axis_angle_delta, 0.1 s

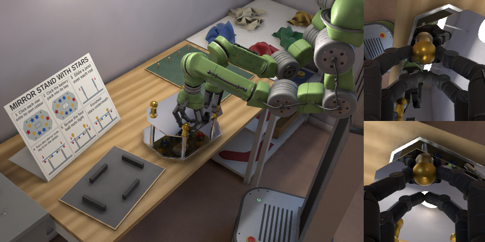R 429 63 148, 0 0 -100, 6 100 0, 25, tips 18 -20 146, 18 21 146, -18 7 142, -18 -7 142. L 489 196 148, 0 1 -100, 99 -17 0, 24, tips 18 19 147, 18 -21 147, -18 -6 142, -18 7 142. Base. Camera 262 1407 1172, 16 -76 -64, -96 -27 8

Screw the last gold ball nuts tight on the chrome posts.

right position: -0.3 -0.9 0.0; rotation: 0.00 0.00 -1.00 30.1; gripper: 1.1; thumb: 0.0 1.2 -0.4; index: 0.0 -1.7 -0.6; middle: 0.0 -0.3 -0.1; ring: 0.0 0.2 -0.1
left position: -0.9 0.4 0.0; rotation: 0.00 0.00 -1.00 26.9; gripper: 1.0; thumb: 0.0 -1.3 -0.5; index: 0.0 1.7 -0.6; middle: 0.0 0.3 -0.1; ring: 0.0 -0.2 -0.1
base: 0.0 0.0 0.0
